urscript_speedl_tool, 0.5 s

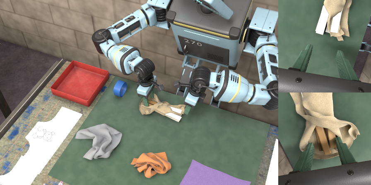R 5 1267 1054, 9 100 -3, -45 1 -89, 45. L 182 1202 953, -15 99 8, 44 -1 90, 51. Base. Camera 2158, -3 75 66, 100 3 0

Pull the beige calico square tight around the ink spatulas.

speedl(in_tool([0.001, 0.006, 0.000, 0.00, 0.00, 0.00]), a=5) # right
rq_move(143) # right
speedl(in_tool([0.000, 0.000, 0.000, 0.00, 0.00, 0.00]), a=5) # left
rq_move(138) # left
set_base([0.000, 0.000, 0.000])
